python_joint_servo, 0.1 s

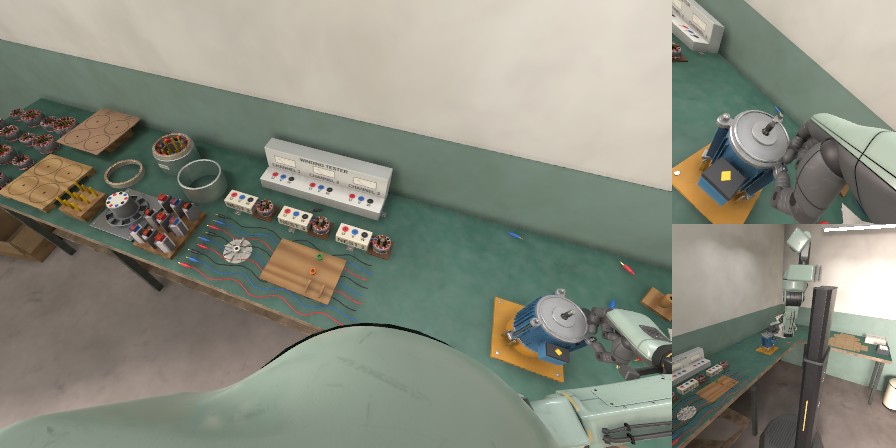R joints 63 33 73 37 -89 -64, 483 -493 180, 5 0 -100, 99 11 5, 6, tips 22 38 129, 24 74 131, 8 52 90, -13 48 80. Torso joints 753. Base. Head 19 54. Camera 99 23 923, 55 19 -81, 33 -94 0
arm.servo_j([1.096, 0.575, 1.269, 0.645, -1.553, -1.122])
arm.gripper.move(0.006)
arm.move_thumb(0.022, 0.038, 0.129)
arm.move_index(0.024, 0.074, 0.131)
arm.move_middle(0.008, 0.052, 0.090)
arm.move_ring(-0.013, 0.048, 0.080)
torso.move(0.753)
base.move(0.000, 0.000, 0.000)
head.move(0.336, 0.950)

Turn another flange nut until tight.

arm.servo_j([1.093, 0.574, 1.272, 0.637, -1.557, -1.119])
arm.gripper.move(0.000)
arm.move_thumb(0.023, 0.042, 0.129)
arm.move_index(0.025, 0.069, 0.131)
head.move(0.333, 0.950)
